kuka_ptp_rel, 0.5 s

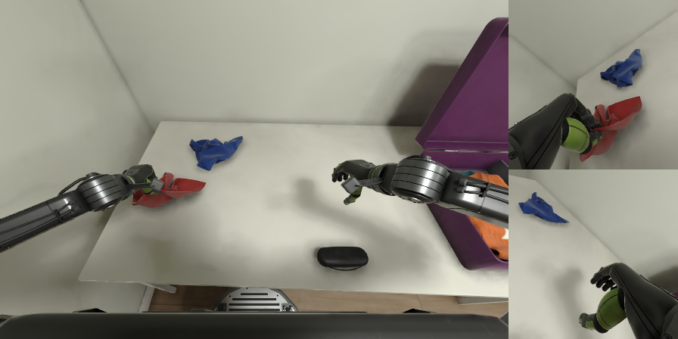R joints 60 77 -74 137 43 -64 62, 390 -250 210, 1 1 -100, 99 12 1, 59, tips 15 10 124, 21 84 126, 4 84 125, -13 84 122, -28 85 109. L joints 24 74 -48 125 24 -59 70, 435 324 146, 12 1 -99, -98 -14 -12, 0, tips 15 -32 124, 21 -47 125, 3 -47 125, -12 -47 122, -28 -49 109. Torso joints 474. Base. Head 0 52. Camera 97 0 675, 62 0 -79, 0 -100 0

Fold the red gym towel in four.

R: PTP_REL {A1 -1.35, A2 0.18, A3 0.22, A4 -4.51, A5 4.89, A6 9.45, A7 -2.99}
R: GRIP(64.0)
L: PTP_REL {A1 4.30, A2 7.76, A3 5.40, A4 9.86, A5 5.93, A6 4.61, A7 -4.76}
L: GRIP(0.0)
